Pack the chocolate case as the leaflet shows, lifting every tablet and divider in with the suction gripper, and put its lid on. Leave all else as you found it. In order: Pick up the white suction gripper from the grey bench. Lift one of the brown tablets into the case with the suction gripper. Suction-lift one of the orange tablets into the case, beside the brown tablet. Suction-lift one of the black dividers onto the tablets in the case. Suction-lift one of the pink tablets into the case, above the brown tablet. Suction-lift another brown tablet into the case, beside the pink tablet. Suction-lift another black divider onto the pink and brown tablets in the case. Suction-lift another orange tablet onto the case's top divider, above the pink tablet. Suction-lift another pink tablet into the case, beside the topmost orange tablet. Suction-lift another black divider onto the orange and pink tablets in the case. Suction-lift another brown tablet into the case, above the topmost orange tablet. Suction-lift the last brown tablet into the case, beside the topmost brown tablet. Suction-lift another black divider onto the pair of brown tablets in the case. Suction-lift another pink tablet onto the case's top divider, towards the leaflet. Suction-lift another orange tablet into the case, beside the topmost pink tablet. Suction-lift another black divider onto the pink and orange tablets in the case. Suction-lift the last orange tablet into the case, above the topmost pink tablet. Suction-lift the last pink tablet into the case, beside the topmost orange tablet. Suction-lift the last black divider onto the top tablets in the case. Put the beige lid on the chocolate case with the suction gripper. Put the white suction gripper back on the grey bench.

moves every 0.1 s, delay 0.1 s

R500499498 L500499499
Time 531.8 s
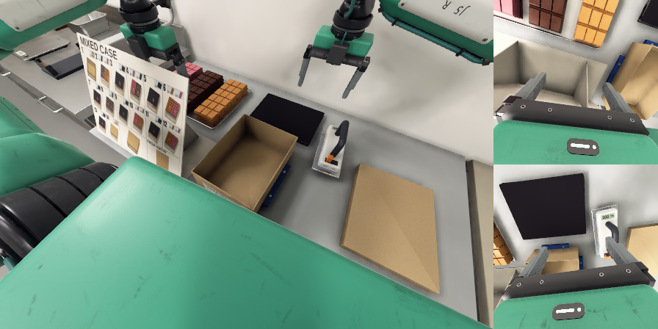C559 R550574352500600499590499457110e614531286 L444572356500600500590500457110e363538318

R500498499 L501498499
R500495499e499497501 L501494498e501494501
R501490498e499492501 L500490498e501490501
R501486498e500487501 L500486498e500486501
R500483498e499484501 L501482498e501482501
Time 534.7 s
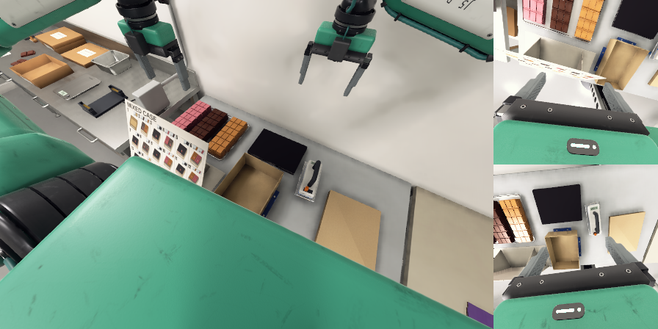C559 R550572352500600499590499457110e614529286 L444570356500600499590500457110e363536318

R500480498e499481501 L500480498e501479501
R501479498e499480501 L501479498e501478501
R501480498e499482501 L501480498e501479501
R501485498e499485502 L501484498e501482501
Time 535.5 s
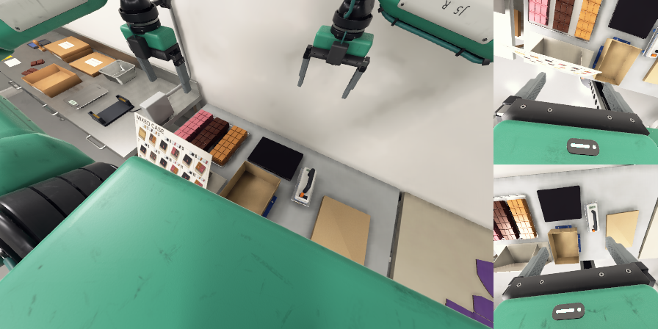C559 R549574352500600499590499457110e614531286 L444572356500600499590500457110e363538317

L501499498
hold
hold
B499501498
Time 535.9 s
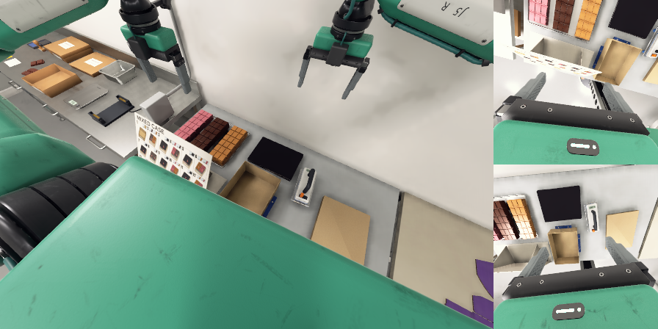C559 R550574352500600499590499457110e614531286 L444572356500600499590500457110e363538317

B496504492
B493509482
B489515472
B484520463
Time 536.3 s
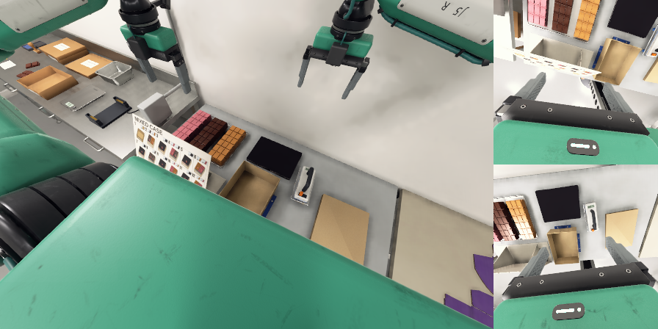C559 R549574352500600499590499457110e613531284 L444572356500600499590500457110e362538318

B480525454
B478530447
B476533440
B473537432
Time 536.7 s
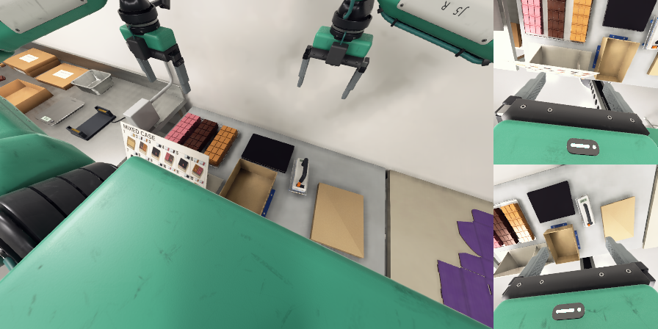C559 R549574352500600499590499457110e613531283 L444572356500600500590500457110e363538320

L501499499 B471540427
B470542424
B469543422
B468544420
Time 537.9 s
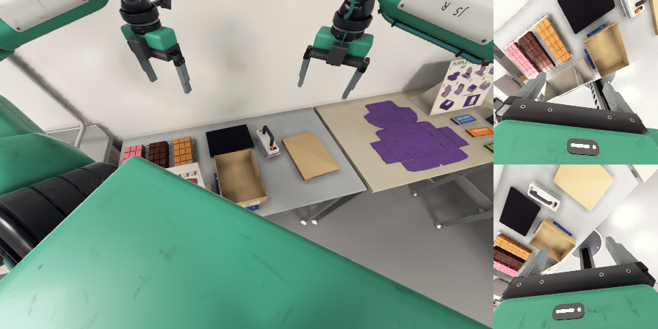C559 R550574352500600499590499457110e614531283 L445572357500600499590500457110e363538320

B485519464
B489514474
B493509483
hold
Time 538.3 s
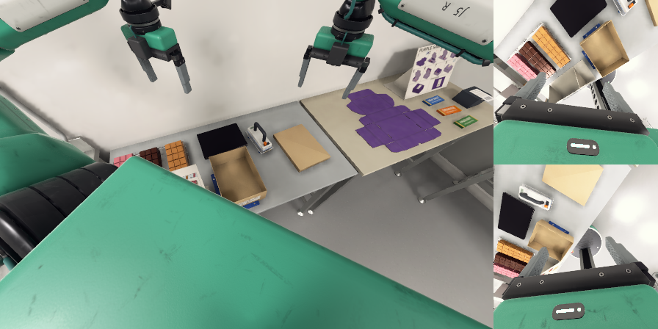C559 R550574352500600499590499457110e615531286 L445572356500600499590500457110e364538318

hold
hold
hold
hold
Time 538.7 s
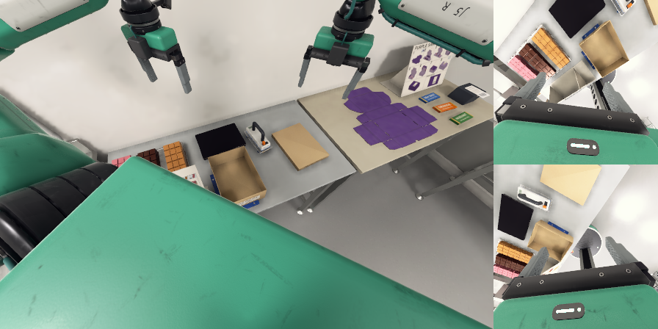C559 R550574352500600499590499457110e614531286 L444572356500600499590500457110e363538317

hold
hold
hold
hold
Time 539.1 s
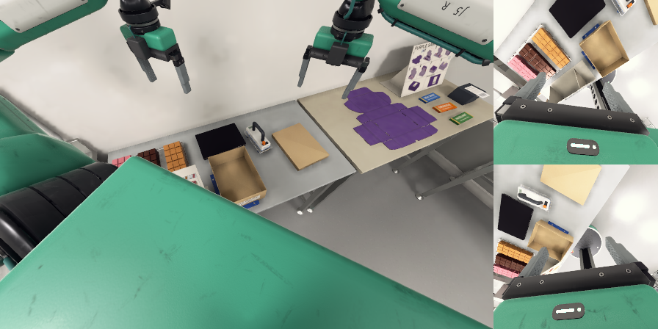C559 R550574352500600499590499457110e614531286 L444572356500600500590500457110e363538317

R497504495501498500460 L505504501500498500460
R491511490503496501460 L511511504499496499460e507498509
R483521483505492502460 L520521510497492498460e513495516
R476530477506488502460 L530531516496488498467e520490523
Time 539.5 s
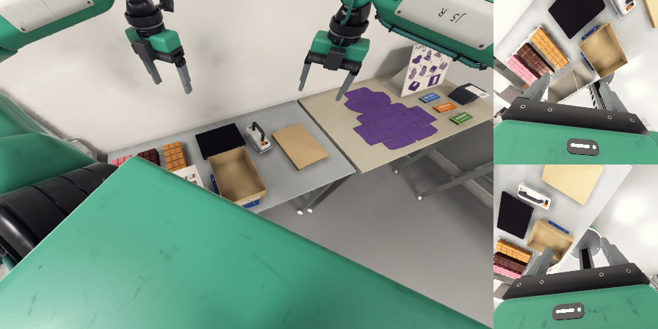C559 R547578350499600502592501461071e616534286 L448576358501600498592498461074e366537321

R471537473508486502460 L537537519496486498500e528488529
R468541471509485502460 L540540521496485498500e532491532
R466542469509485502460 L540542522495484498500e535497534
R466541469510485502500 L540543522495484498500
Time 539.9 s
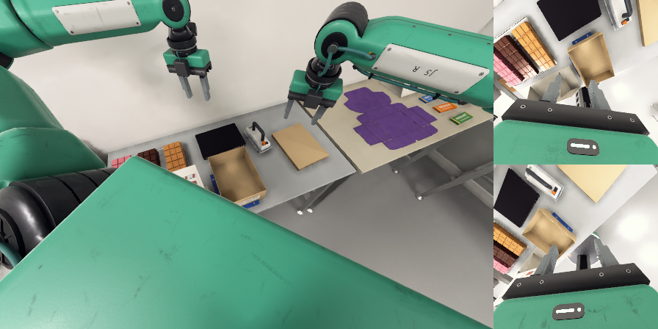C559 R533595338495599513598507482067e618542286 L463593368504600491598494482052e379533334

R465542468510484501470 L540543522495484498500
R466542468510484500500 L540542522495484498500
R466542468510485500500 L541543522494484499500
R466541469510485499500 L541543522494484499500e549512529
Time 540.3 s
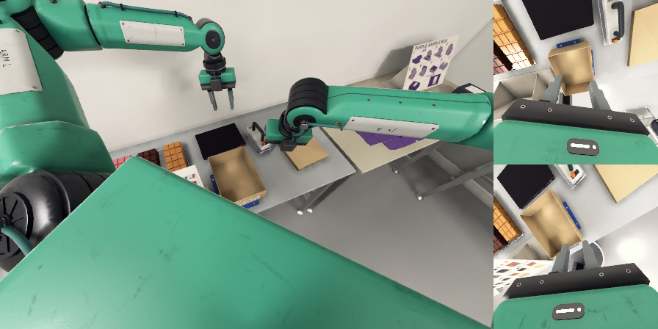C559 R518614324490596526599509507026e613552290 L480612378509598484599492507052e397535348

R466542469511485499500 L542543523494484499500e550515526
R466541469511485499500 L541542523494484500500e551520523
R470536472510487498500 L540542522494484500500
R476529477508490498500 L540541522494484500500
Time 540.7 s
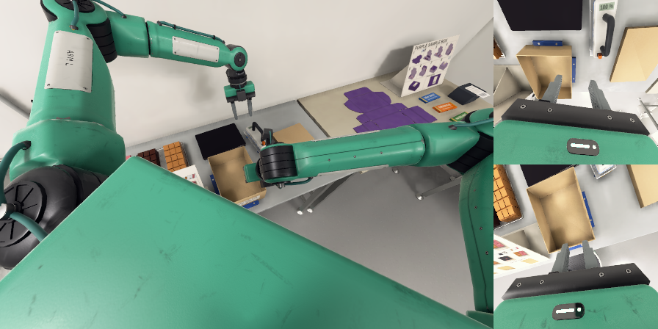C559 R503632311484591538595504530026e601564297 L497631388513596476595495531052e419544358

R483519484505493499500 L538539520495485501500
R492509491503496500500 L534534518495487501500
R498503495 L524523513497491500500
L515513507499495500500e524513502
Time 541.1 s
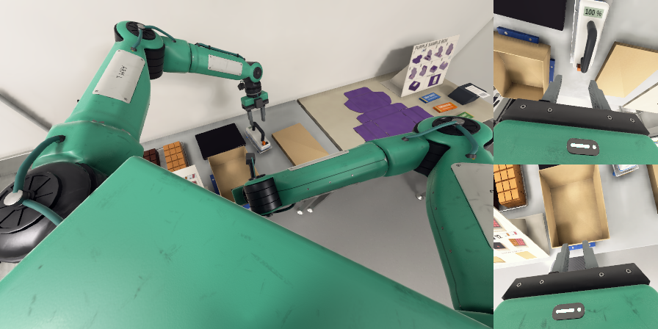C559 R497639306481588543592500539026e595568299 L512648397517594471587500550052e437557362

L507505503500497500500
hold
hold
hold
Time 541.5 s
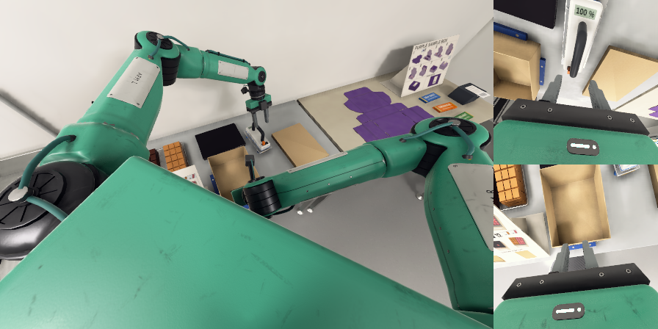C559 R497640306481588543592500539026e595569299 L515651399518594471585500553052e439558362

hold
hold
R501499498 L500498498
L500497497
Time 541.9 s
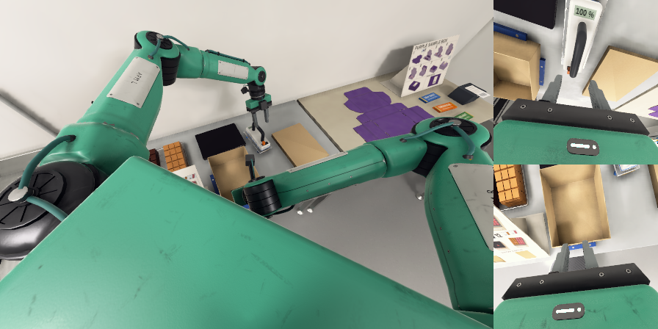C559 R497639306481588543592501539026e595568299 L515650399518594471585500553052e439558362

R501499498
hold
hold
L498503501500501500500
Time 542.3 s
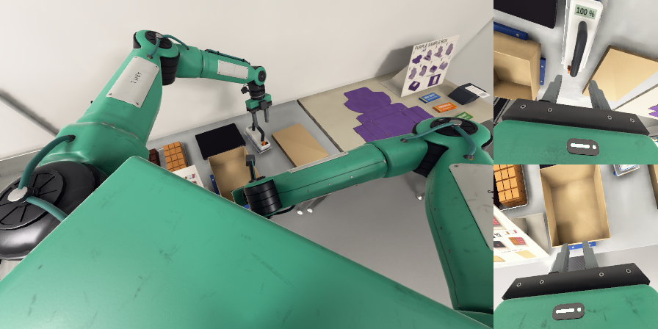C559 R497639306481588543592500539026e595568299 L515650399518594471585500553052e439557362

L495508503
L496516503499501501500
L497522501
L499526499
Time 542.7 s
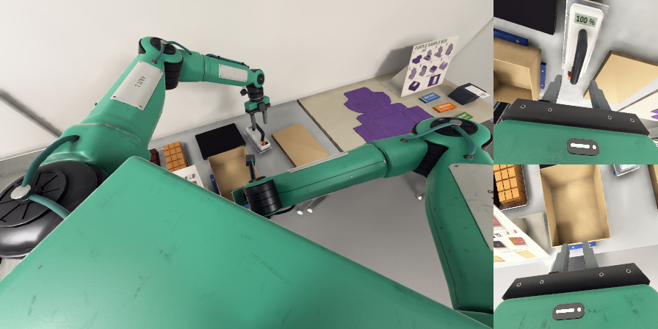C559 R497639306481588543592500539026e595568299 L513657400517594469586501551052e441563362

L500525499
R500499498 L501519498
L500510499e509506499
L500503499e508502500
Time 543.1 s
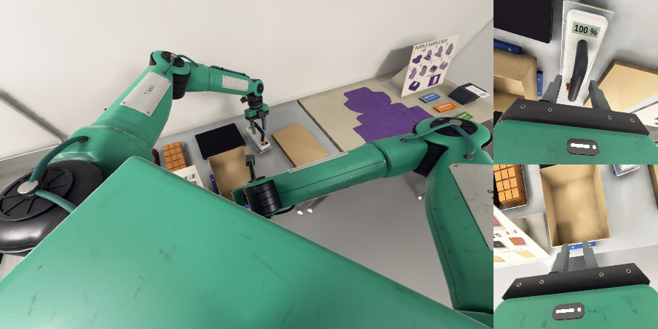C559 R497639305481588543592500539026e595568299 L513666400517594469586501551052e444568362

Le505503500
hold
L500499498
L500499498501500500460
L500499499501500500460
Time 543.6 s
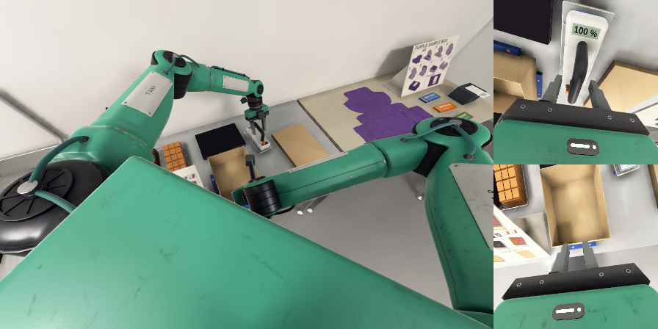C559 R497639305481588543592500539026e595568299 L513666400517594470586501551051e444568362

L501498499500500500460
L501498498500500500480
hold
L500495498
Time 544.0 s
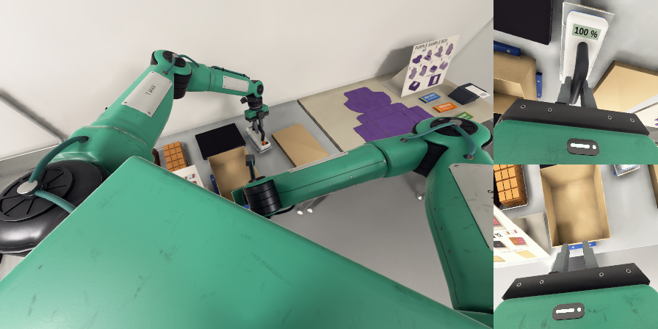C559 R497639305481588543592500539026e595568299 L513666400517594470586501551018e444568362

L500489498
L500476497
L498464492500501500500
L492453481e478468501
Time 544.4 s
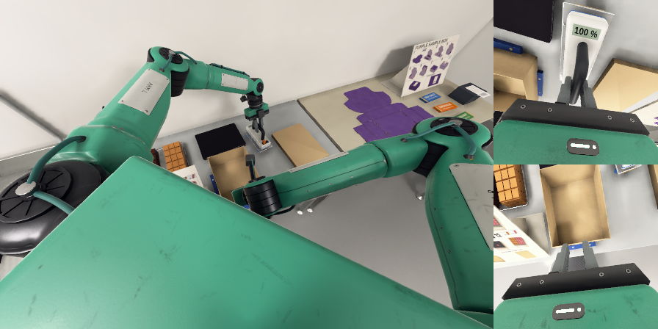C559 R497639305481588543592501539026e595568299 L512660399517594470586501551018e440562362

L486449467500502500500e468461498
L480455452500503500500e460465494
L476464442500504500500e456472490
L474477438499504500500e460481489
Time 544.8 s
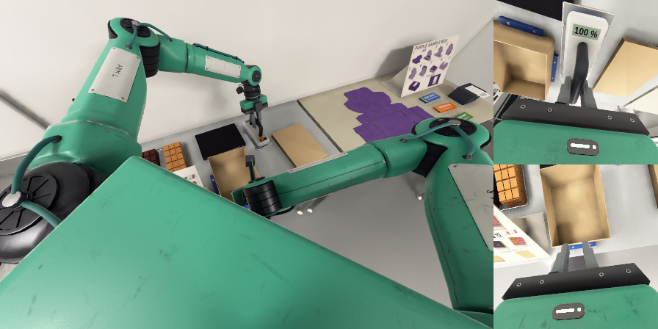C559 R497639305481588543592501539026e595568299 L506641384516594470588500548018e421546359

L475488437499504500500e460494488
L474495436499504500500e460505487
L474497437500504500500e466505487
L476498440500504500500
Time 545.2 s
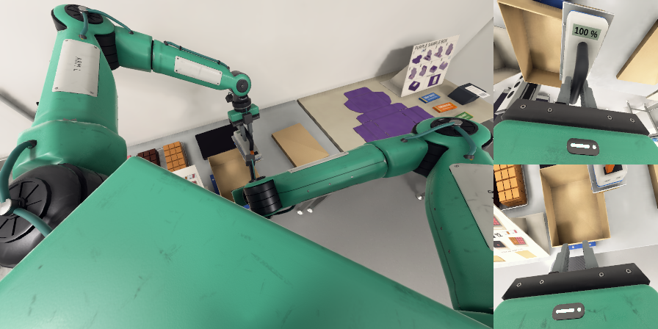C559 R497639306481588543592501539026e596568299 L495637357515594469590500543018e404545353

L479498445499503500500e472509488
L484499459499502500500e481511491
L490499475e488507494
L496498489500501500500
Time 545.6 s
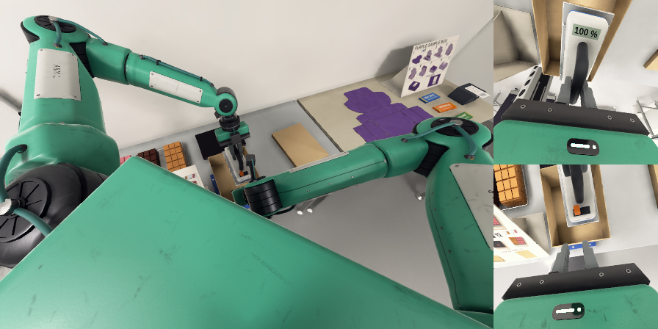C559 R497639306481588543592500539026e596569299 L488637337514594469592500540018e395548349

L500498496
hold
hold
hold
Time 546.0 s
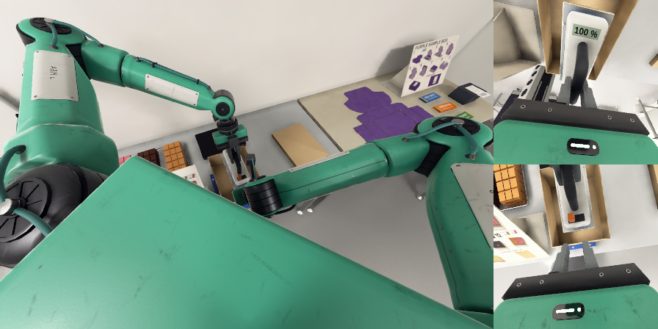C559 R497639306481588543592501539026e596568299 L487636336513594469592500539018e395547349

hold
L500498498
hold
L500498498
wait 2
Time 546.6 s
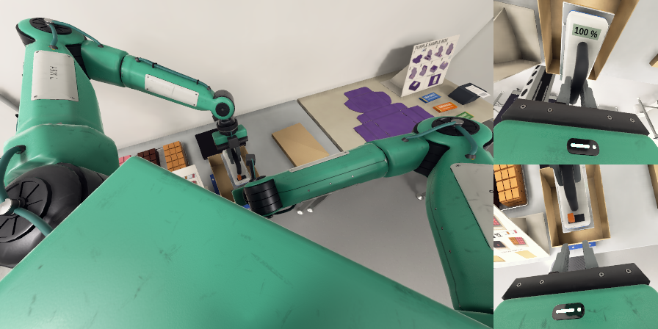C559 R497639306481588543592500539026e596568299 L487637335514594469592500539018e395547349

L500498499
R500500499
R500503500
R498506504
R494506512
R491504519
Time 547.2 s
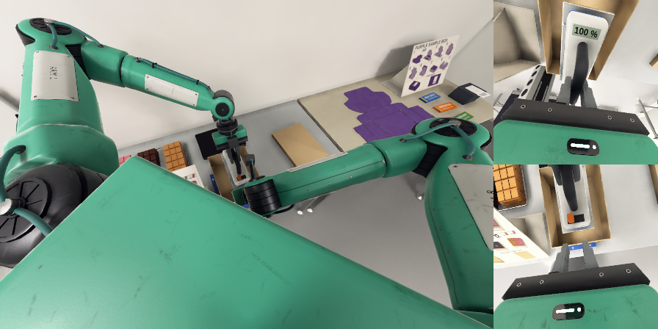C559 R496641308481588543592500539026e594569300 L487637336513594469592500539018e395547349

R490501523500500499500
R491499520
R494498512
R501499507
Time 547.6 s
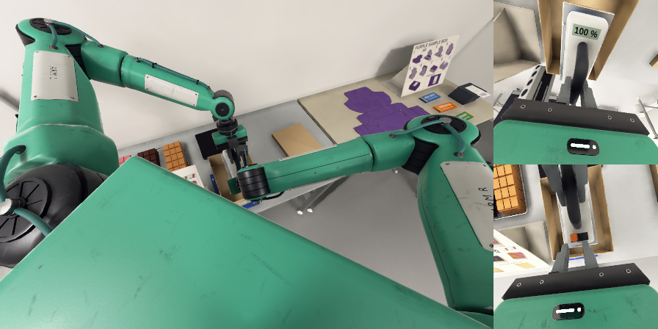C559 R492642317482589543592500539026e591568301 L487637336514594469592500539018e395547349

R508499504
R512499503
R512499503
R509499502
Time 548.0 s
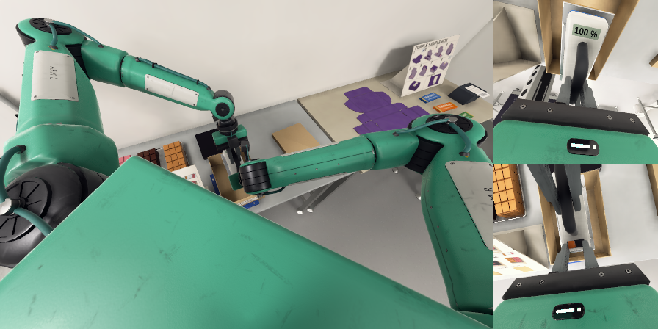C559 R495642319482588543592500539026e595567300 L487637336514594469592500539018e395547349

R505499499
R505499491
R508499481
R511499473 L500498500
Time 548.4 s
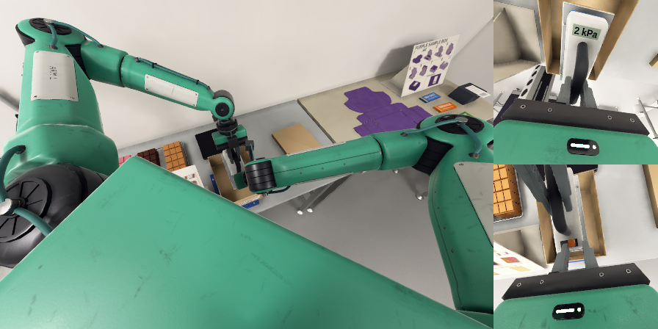C559 R498642318482589543592500539026e597567298 L487637336514594469592500539018e395547349

R512500470 L499498504
R509500476 L495497513
R503499486 L489497524
R496498492 L479498532
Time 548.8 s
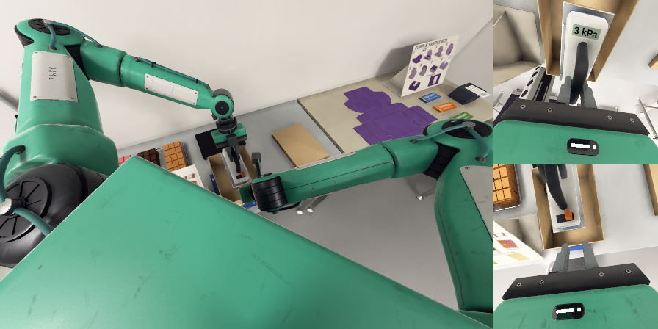C559 R502642308482588543592500539026e600568297 L485636340513594469592500539018e392548348

R491498494 L468499535e480503487
R487497493 L455498534e471502480
R485496492 L442497528e464504472
R484496491 L433498524e459508465
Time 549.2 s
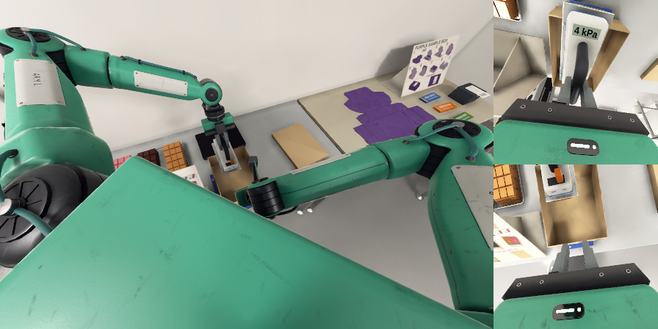C559 R498642305482589543592500539026e594570299 L468637355514594468592500539018e379550337

R484496491 L430498521e460515462
R486496492 L430498519
R491497494 L431498517
R495498496 L433497514
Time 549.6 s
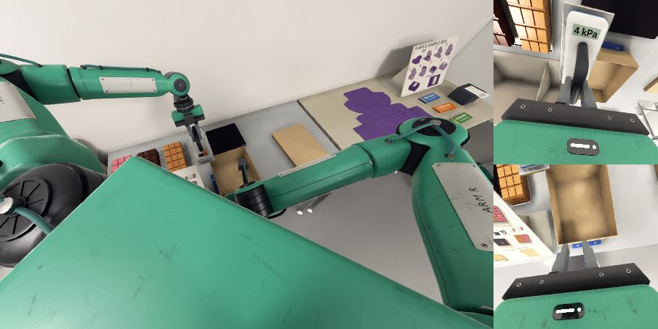C559 R492640302482588543592499539026e589571302 L438637364514594468592500539018e364556321

L433497511
R500499498 L434499508501500500500
L436503502
R500499498 L439507494
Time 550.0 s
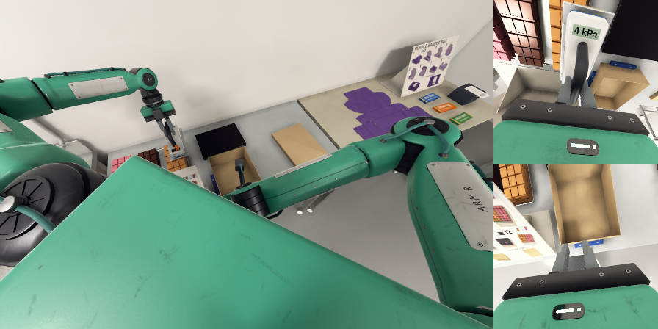C559 R490640302482588543592500539026e588571302 L408638369514594469592499539018e355558307

L444511485e488508472
L449514478e488509469
L455514474e490510471
L465511477
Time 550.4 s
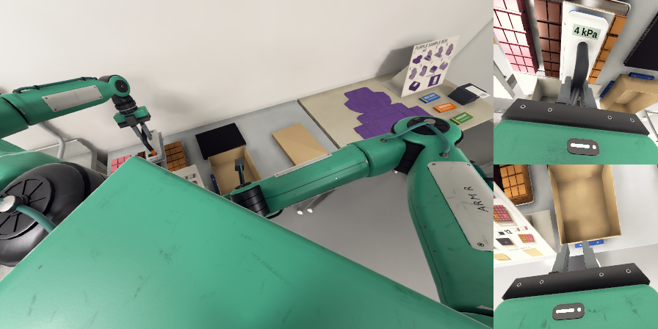C559 R491640302482589543592500539026e588570302 L384644362514594469592499539018e350562293

L477507484
L488503491
hold
hold
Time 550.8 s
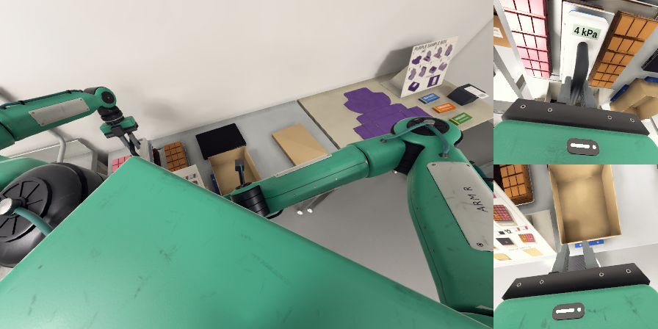C559 R491640302482589543592500539026e588571302 L375648356514594468592499539018e349563288

hold
hold
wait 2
R501499497
hold
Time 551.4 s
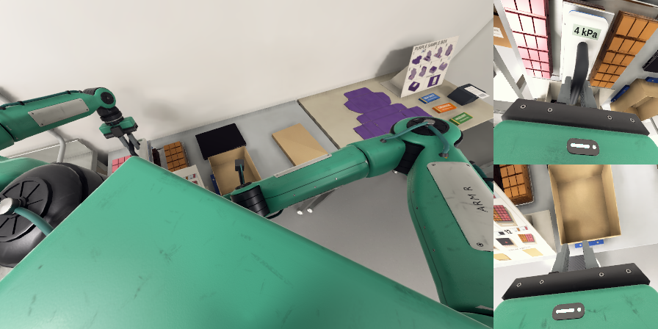C559 R491640302482589543592500539026e588571302 L375648356514594468592500539018e349563288

hold
hold
L502499491500499500500
R500499499 L505502483
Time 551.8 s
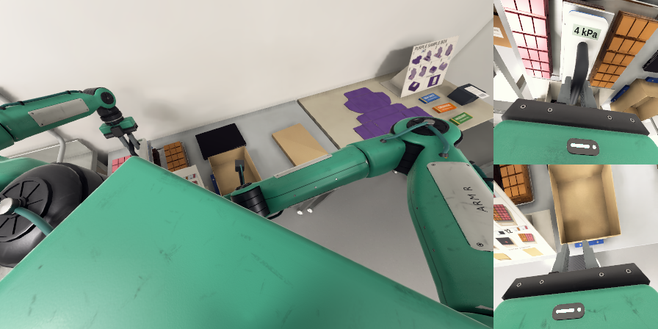C559 R491640302482589543592500539026e588571302 L375648355514594468592500539018e348563287

L507509477499499500500
L507515477
L505515485
L502511495
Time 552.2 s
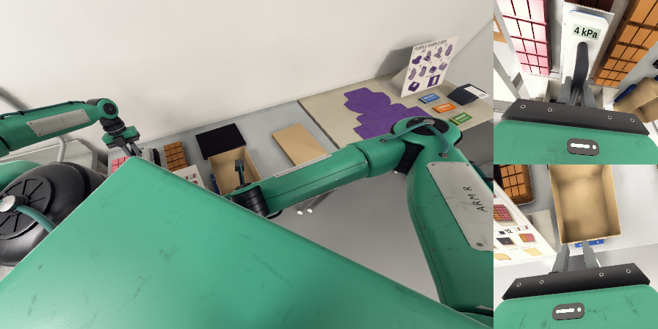C559 R491640302482588543592500539026e588571302 L378655347514594468592500540018e348563284

L500505500500500501500
L499502499
L500496500
L503487501
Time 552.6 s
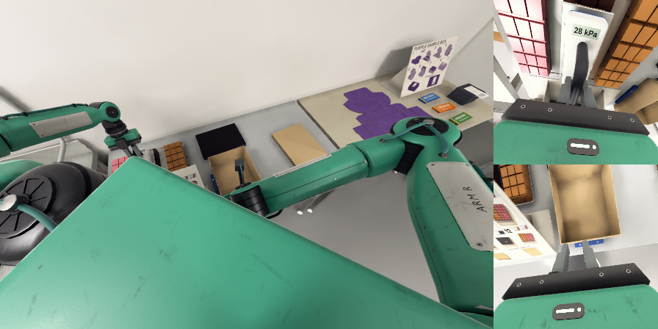C559 R490640302482589543592500539026e588571303 L378655347514594468592500540018e347563284

L512471504e500503499
L523459506e500502500
L533460510e503501512
L540469514
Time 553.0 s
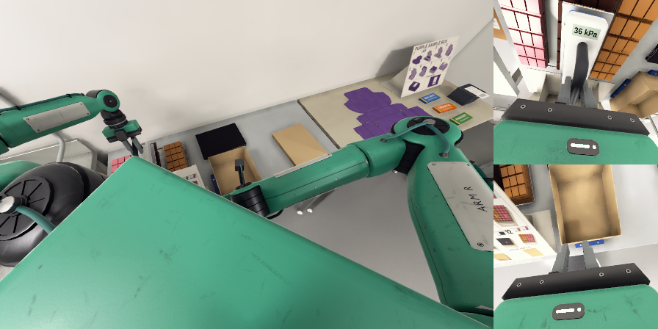C559 R491640302482588543592500539026e588571302 L387642350513594467591501540018e348563285

L542481517
L542491517500501499500
L542496516
L542496515
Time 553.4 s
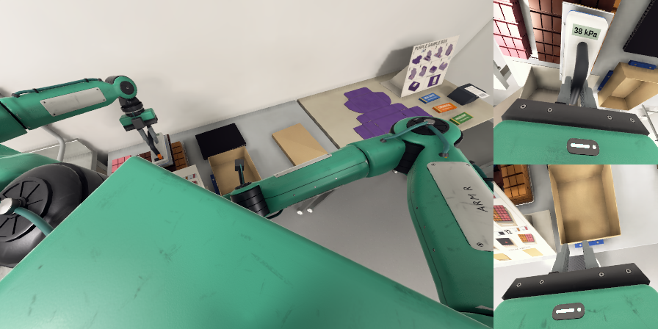C559 R490640302482589543592500539026e588571302 L405638358514593467592500540018e352560299

L543496515
L543496515
L542497516
L542497516
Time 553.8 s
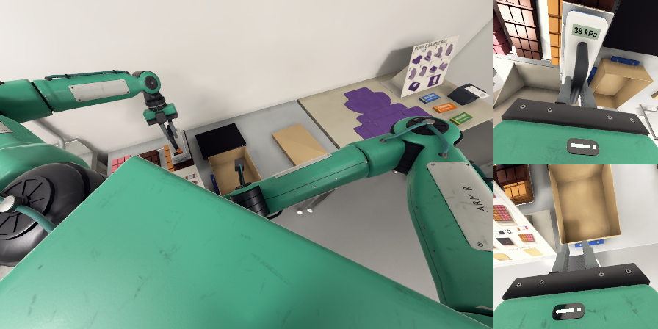C559 R490640302482589543592500539026e588571302 L424638366514594467592500540018e360557315

L542496515
L544496513e528492535
Re502504499 L548496503e529492532
L551496492e525494527
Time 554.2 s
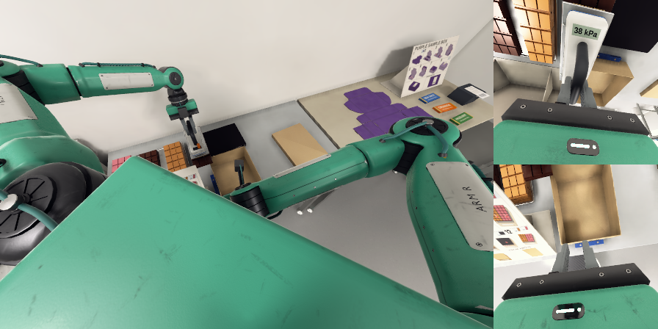C559 R490640302482589543592500539026e588571302 L443638371514594468592500540018e371554330

L554496476e525496524
L553496464e522496520
L545496454e516498514
L536496449e512498510
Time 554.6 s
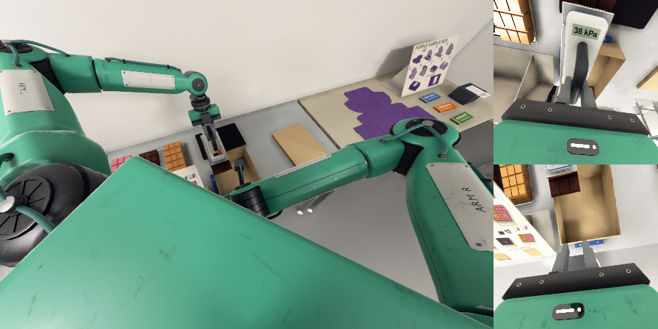C559 R490639301482589543592500539026e587571302 L465637358514594468592500540018e379552338

L526497449
L520497452
L513497464499501500500
L508497478
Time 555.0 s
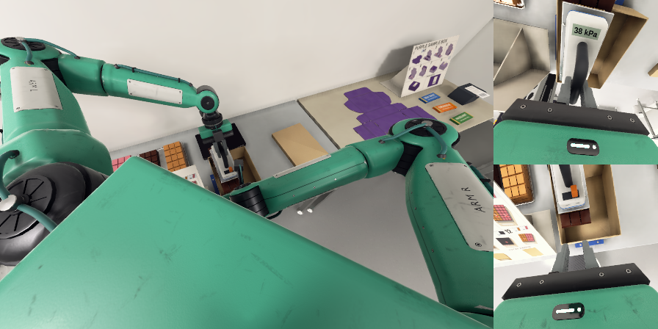C559 R490640302482588543592500539026e587572302 L475637340514594468592500539018e383553341

L504497490
L501497496
L500497498
hold
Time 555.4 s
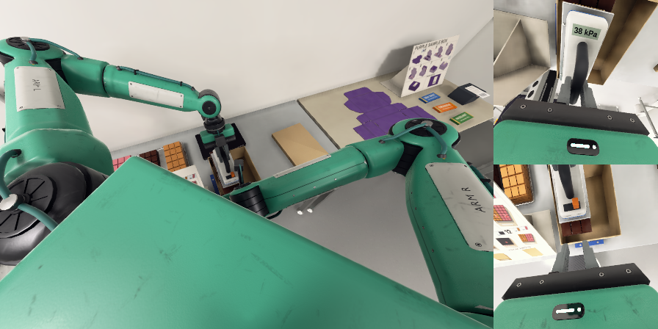C559 R490640302482589543592500539026e587572302 L476637337514594467592500539018e383553341

L500497497
L501497492
R501500498 L501498487
R501504498 L501501488
